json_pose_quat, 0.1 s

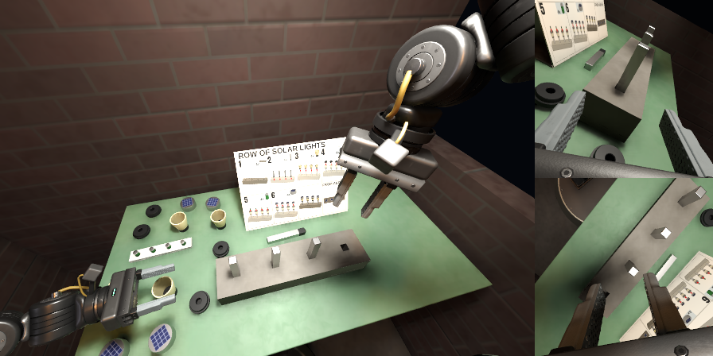R 332 -154 391, -12 18 -98, 42 90 11, 39. L 286 237 142, 34 -92 -20, -90 -38 20, 74. Base. Camera 131 -1 662, 70 -1 -71, -2 -100 0
{"right": {"position": [0.332, -0.154, 0.391], "rotation": [0.076, -0.212, -0.972, -0.074], "gripper": 0.039}, "left": {"position": [0.286, 0.237, 0.142], "rotation": [0.414, 0.679, -0.373, 0.478], "gripper": 0.074}, "base": [0.000, 0.000, 0.000]}

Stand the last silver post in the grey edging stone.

{"right": {"position": [0.362, -0.137, 0.340], "rotation": [0.071, -0.289, -0.953, -0.062]}, "left": {"position": [0.286, 0.295, 0.140], "rotation": [0.378, 0.718, -0.396, 0.429]}}
